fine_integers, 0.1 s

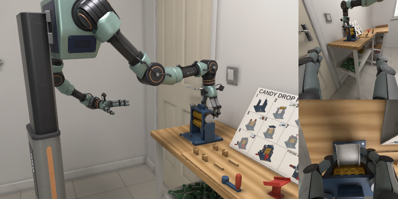R 634 -274 972, 11 -2 -99, -17 -99 0, 50, tips 0 -34 145, 12 34 147, -12 34 146. L 373 226 931, 44 -90 -2, -88 -43 -19, 126, tips 0 75 145, 12 -74 147, -12 -74 147. Base. Camera -280 -1144 1339, 52 82 -23, 84 -54 -2
63422,-27415,97205,31129,-2595,1815,5043,0,-3350,14523,1151,3400,14652,-1152,3405,14625,37344,22591,93088,14926,-11471,16572,12610,0,7515,14544,1152,-7409,14653,-1152,-7409,14653,0,0,0

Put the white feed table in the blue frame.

63404,-27395,96578,31136,-2617,1839,3516,0,-1509,14097,1151,1822,14352,-1152,1927,14324,37325,22595,93090,14927,-11474,16572,12610,0,7516,14544,1152,-7410,14652,-1151,-7410,14652,-6,-19,-3
